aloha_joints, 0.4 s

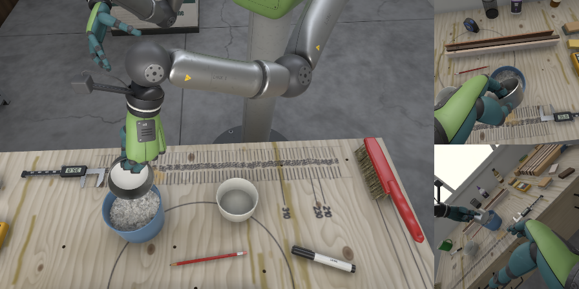R joints 24 18 0 114 63 -84 60, 528 -114 222, -9 92 -38, 96 -1 -26, 96, tips 15 -12 123, 21 106 124, 4 106 125, -13 107 122, -28 104 102. L joints 63 12 -32 67 29 -98 93, 723 132 181, 12 -56 -82, -49 -75 44, 0, tips 17 -45 120, 23 -58 124, 9 -56 124, -10 -43 56, -22 -42 51. Camera 852 516 696, -43 -40 -81, -66 75 -3
[1.101, 0.217, -0.564, 1.169, 0.504, -1.706, 1.627, 0.00, 0.017, -0.045, 0.120, 0.023, -0.058, 0.124, 0.009, -0.056, 0.124, -0.010, -0.043, 0.056, -0.022, -0.042, 0.051, 0.418, 0.317, -0.001, 1.990, 1.102, -1.468, 1.045, 1.00, 0.015, -0.012, 0.123, 0.021, 0.106, 0.124, 0.004, 0.106, 0.125, -0.013, 0.107, 0.122, -0.028, 0.104, 0.102]

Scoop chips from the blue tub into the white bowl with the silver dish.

[1.163, 0.195, -0.477, 0.975, 0.603, -1.646, 1.750, 0.00, 0.019, -0.070, 0.106, 0.020, -0.041, 0.117, 0.005, -0.042, 0.116, -0.010, -0.043, 0.056, -0.021, -0.041, 0.052, 0.417, 0.317, -0.001, 1.990, 1.103, -1.468, 1.044, 1.00, 0.015, -0.012, 0.123, 0.021, 0.106, 0.124, 0.004, 0.106, 0.125, -0.013, 0.107, 0.122, -0.028, 0.104, 0.102]
